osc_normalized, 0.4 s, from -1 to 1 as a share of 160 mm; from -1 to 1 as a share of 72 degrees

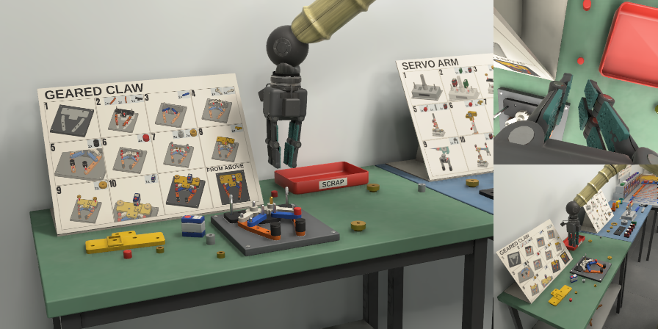R 891 -249 856, 4 7 -100, -57 -82 -8, 22. Base. Camera 55 869 1188, 62 -74 -24, -77 -63 -4

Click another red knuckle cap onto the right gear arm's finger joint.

[0.265, -0.140, -0.193, 0.017, -0.008, 0.031, 0.61, 0.000, 0.000, 0.000]
